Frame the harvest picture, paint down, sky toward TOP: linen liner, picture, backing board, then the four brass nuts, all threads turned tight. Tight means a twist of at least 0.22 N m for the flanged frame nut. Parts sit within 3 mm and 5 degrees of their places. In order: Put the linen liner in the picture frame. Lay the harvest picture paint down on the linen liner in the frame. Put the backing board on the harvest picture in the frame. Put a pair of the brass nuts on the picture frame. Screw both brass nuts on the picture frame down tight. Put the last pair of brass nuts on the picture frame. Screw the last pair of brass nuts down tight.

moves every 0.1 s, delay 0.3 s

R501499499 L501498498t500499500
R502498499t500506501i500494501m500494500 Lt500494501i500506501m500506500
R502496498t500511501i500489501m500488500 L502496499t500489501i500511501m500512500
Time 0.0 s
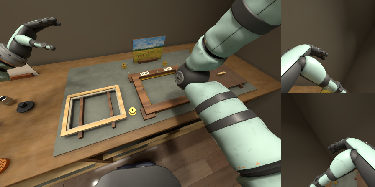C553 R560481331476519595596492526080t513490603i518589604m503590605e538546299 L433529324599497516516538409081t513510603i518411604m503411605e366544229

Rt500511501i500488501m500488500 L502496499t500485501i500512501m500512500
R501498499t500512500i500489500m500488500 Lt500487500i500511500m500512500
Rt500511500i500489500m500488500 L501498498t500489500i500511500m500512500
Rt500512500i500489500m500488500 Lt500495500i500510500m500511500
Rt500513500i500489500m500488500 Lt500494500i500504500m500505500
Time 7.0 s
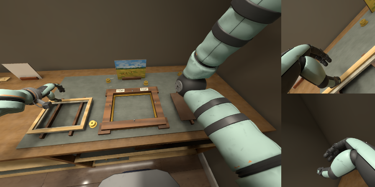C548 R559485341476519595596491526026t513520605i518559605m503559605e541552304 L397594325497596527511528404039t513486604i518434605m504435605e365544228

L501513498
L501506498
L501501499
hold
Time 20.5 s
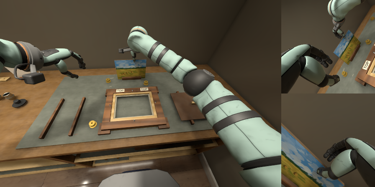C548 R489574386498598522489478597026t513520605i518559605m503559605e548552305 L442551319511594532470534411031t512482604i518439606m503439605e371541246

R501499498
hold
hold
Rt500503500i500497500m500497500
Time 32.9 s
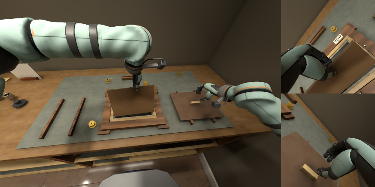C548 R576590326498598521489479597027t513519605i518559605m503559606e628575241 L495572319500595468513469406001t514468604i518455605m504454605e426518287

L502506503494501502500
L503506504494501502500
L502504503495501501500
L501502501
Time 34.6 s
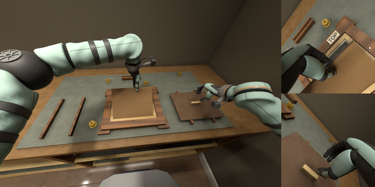C548 R576590325498598521489479597027t513519605i518559605m503559606e628575241 L494587332506580441509441420002t514467604i518453606m504453605e435537293

L498515504
L499511501
L499508500
L499504499
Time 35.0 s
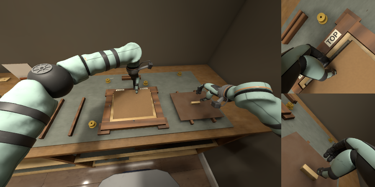C548 R576590325498598521489479597027t513519605i518559605m503559606e628575241 L493597337507576436508435424003t514468604i518452606m504452606e439544294

hold
hold
Lt501494499i499507498m500504498
Lt500498499i500503499m500501499
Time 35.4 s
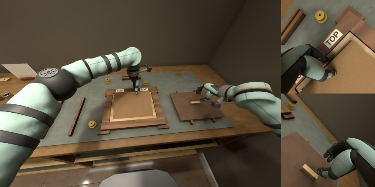C548 R576590325498598521489479597027t513519605i518559605m503559606e628575241 L493600338507576436508435424004t514468604i518451606m504452606e440545294

Lt500501500i500499500m500499500
Lm500499500
Lt500502500i500499500m500498500
Lt500503500i500499499m500498499
Lt500507500i500495499m500494499
Lt500509500
Lt500505501i499496499m500497500
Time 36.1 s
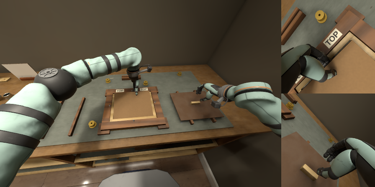C548 R576590325498598521489479597027t513519605i518559605m503559606e628575241 L493601338507577436508436424009t513469604i519448607m504449606e440545294

Lt499502501
hold
L499500499502500500500
L499501500504500500500i500502500
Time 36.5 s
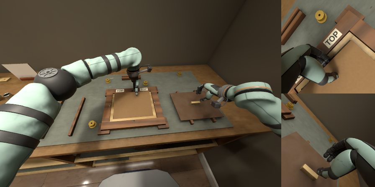C548 R576590325498598521489479597027t513519605i518559605m503559606e628575241 L493601338507577436508436424021t513477604i518443606m504444606e440545294

L499500500507500500500m499501499
L499499500509500501500
L499499500509500501500i500502500
L499499501509500501500
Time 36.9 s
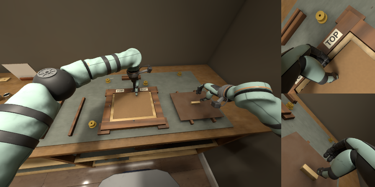C548 R576590325498598521489479597027t513519605i518559605m503559606e628575241 L493601338506579439509439421020t513477605i518443605m504444606e437545294

L499499501509500501500i500501500m501500500
L498495500508500501500
L498481499506500500500
L494467497504502499500
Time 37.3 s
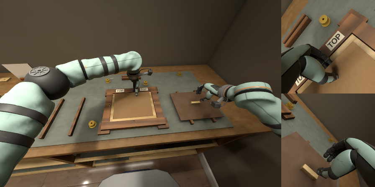C548 R576590325498598521489479597027t513519605i518559605m503559606e628575241 L493602339505587451509451413019t513477605i518445605m503445605e434544294

L476463492508509497500
L456467487514517495500
L442478483519522493500
L436489482521524492500
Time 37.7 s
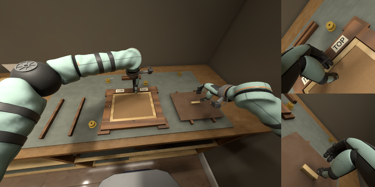C548 R576590325498598521489479597027t513519605i518559605m503559606e628575241 L491593339504591460506459409019t513477605i518445605m504445605e425537292

L434495481521525492500
L434496481522525492500
L434497481522525492500
L436497481521525492500
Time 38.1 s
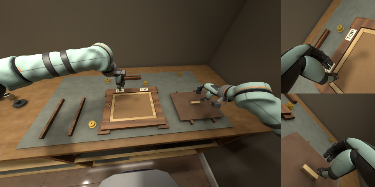C548 R576590326498598521489479597027t513519605i518559605m503559606e628575241 L467585333505599487472489405019t513477605i518445605m504445605e390541275

L446497485518521494500
L460497490514514496500
L479499495507507498500
L493499499
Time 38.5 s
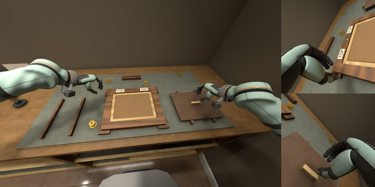C548 R577590326498598521489479597027t513519605i518559605m503559606e629575242 L440584326517597515440522423019t513477605i518445605m504445605e369544245

L499499500
L500499499500500500500
hold
hold
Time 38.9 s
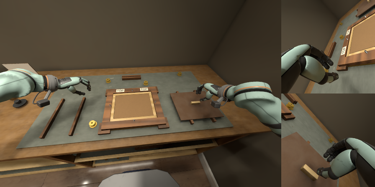C548 R577590326498598521489479597027t513519605i518559605m503559606e628575242 L432584325521595522434531431019t513477605i518445605m504445605e367543239

R500509498 L500498499
R500520498
R500525499
R501525499
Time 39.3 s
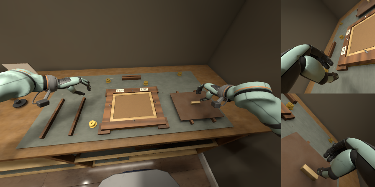C548 R577590326498598521489479597027t513519605i518559605m503559606e628575242 L432584325521595522434531431019t513477605i518445605m504445605e367543239

R501519498
R500510498
R500504499
hold
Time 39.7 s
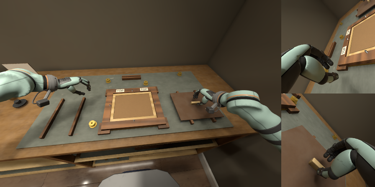C548 R577602325498598521489479597027t513519605i518559605m503559606e626584238 L432584325521595522434531431019t513477605i518445605m504445605e367543239

R500500499
hold
Rt500503500i500497500m500496499
Rt500505500i500495500m500494499
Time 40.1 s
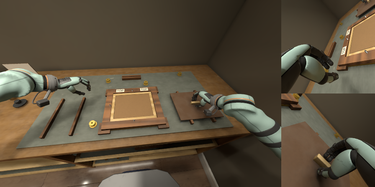C548 R577604326498598521489479597026t512520605i518559605m503559606e626585238 L432584325521595522434531431019t513477605i518445605m504445605e367544239

Rt500505500
Rt500505500i500495500m500495500
Rt500504500i500495500m500500501
Rt500504500i500495500m500501500
Rt500504500i500498500
